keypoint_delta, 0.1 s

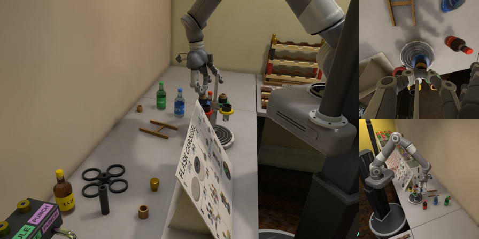R 110 446 1104, 18 98 -10, 55 -2 83, 0, tips 0 -10 173, 30 122 159, 0 7 174, -30 119 161. Base. Camera 660, 2 47 88, 100 -3 0

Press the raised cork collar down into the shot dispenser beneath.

R501510501501500501501500501t500516493i500492506m500477488r500492506 B500500500
